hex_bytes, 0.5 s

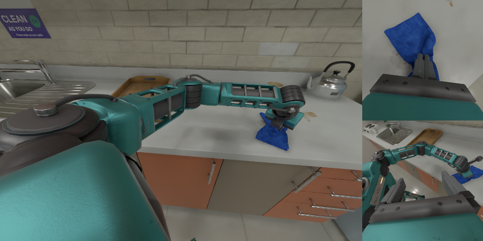R 277 2 63, -59 49 64, 75 4 66, 94. L 410 343 402, 47 81 35, 60 0 -80, 4. Camera 1231, 0 61 79, 100 0 0

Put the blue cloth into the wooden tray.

8008008008008008000005FE55E69884A8027A5F8C
